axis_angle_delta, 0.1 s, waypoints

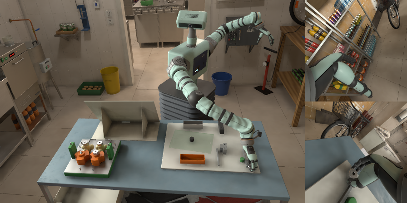R 641 -457 23, 0 0 -100, 65 -76 0, 25, tips 13 19 105, 20 57 106, 5 56 106. L 360 472 329, 0 0 -100, -100 0 0, 81, tips 13 10 103, 18 -89 104, 3 -89 105. Base. Camera 873 -1408 1003, -57 63 -53, 78 62 -9

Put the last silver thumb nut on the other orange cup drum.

right position: 0.0 0.1 0.0; rotation: 0.41 0.38 -0.83 0.5; gripper: 0.9; thumb: 0.0 1.0 -0.1; index: -0.1 -0.6 -0.2; middle: 0.0 -0.2 -0.2
left position: 0.0 0.0 0.0; rotation: 0.58 0.81 0.09 0.2; thumb: 0.0 0.0 0.0
base: 0.1 0.0 0.0
